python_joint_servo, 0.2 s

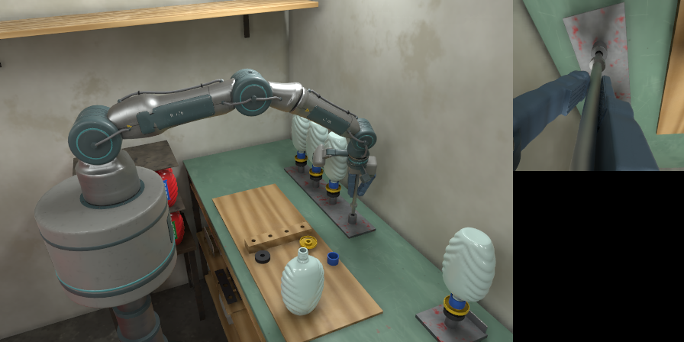R joints 9 75 48 15 54 -78, 790 -61 137, 10 20 -97, -87 49 1, 13. Torso joints 357. Base. Camera 103 -1009 867, 29 82 -49, 93 -36 -5
arm.servo_j([0.150, 1.308, 0.831, 0.268, 0.947, -1.362])
arm.gripper.move(0.013)
torso.move(0.357)
base.move(0.000, 0.000, 0.000)

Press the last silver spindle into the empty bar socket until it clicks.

arm.servo_j([0.150, 1.310, 0.833, 0.267, 0.942, -1.362])
arm.gripper.move(0.000)
